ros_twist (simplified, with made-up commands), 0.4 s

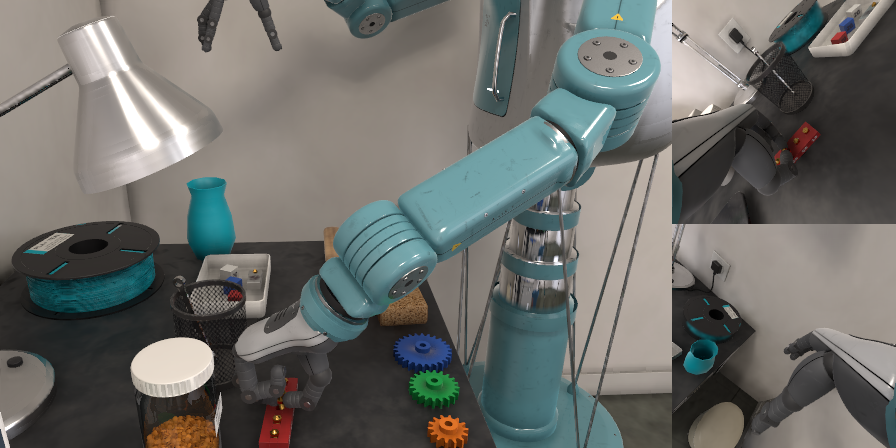R 567 6 324, 0 0 -100, 100 0 0, 96, tips 15 -12 123, 21 106 124, 4 106 125. L 492 555 10, 0 0 -100, -97 23 0, 0, tips 18 -36 105, 19 -55 107, 7 -44 65. Camera 457 1041 413, -4 -93 -38, -100 5 0

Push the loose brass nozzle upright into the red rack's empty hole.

right_twist: {linear: {x: 0.000, y: 0.000, z: 0.000}, angular: {x: 0.00, y: 0.00, z: 0.00}}
right_gripper: {position: 0.096}
right_thumb: {thumb_x: 0.000, thumb_y: 0.000, thumb_z: 0.000}
right_index: {index_x: 0.000, index_y: 0.000, index_z: 0.000}
right_middle: {middle_x: 0.000, middle_y: 0.000, middle_z: 0.000}
left_twist: {linear: {x: 0.001, y: -0.006, z: -0.001}, angular: {x: 0.00, y: 0.00, z: 0.00}}
left_gripper: {position: 0.000}
left_thumb: {thumb_x: 0.000, thumb_y: 0.000, thumb_z: 0.000}
left_index: {index_x: 0.000, index_y: 0.000, index_z: 0.000}
left_middle: {middle_x: 0.000, middle_y: 0.000, middle_z: 0.000}
